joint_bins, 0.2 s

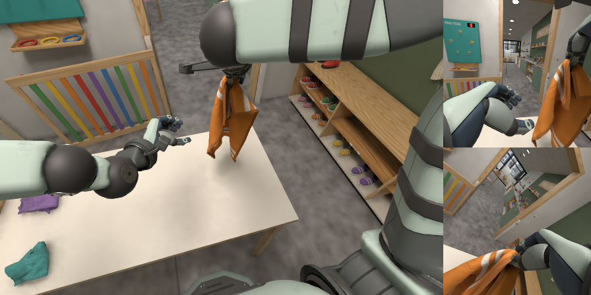R joints 155 11 45 106 65 -5 15, 543 -157 405, 24 -10 -97, 88 -40 26, 0, tips 14 34 105, 19 44 106, 2 40 104, -11 38 102. L joints 136 28 51 135 25 45 33, 473 -11 329, 29 -77 -56, -96 -25 -15, 40, tips 13 -13 105, 18 -65 105, 3 -66 105, -11 -66 102. Torso joints 747. Base. Head -15 52. Camera 127 -19 694, 59 -16 -79, -26 -97 0

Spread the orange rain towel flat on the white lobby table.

121 112 122 109 141 114 141 0 128 128 128 128 128 128 128 128 128 128 128 128 137 103 137 124 161 127 191 125 128 128 128 128 128 128 128 128 128 128 128 128 128 128 128 128 128 128
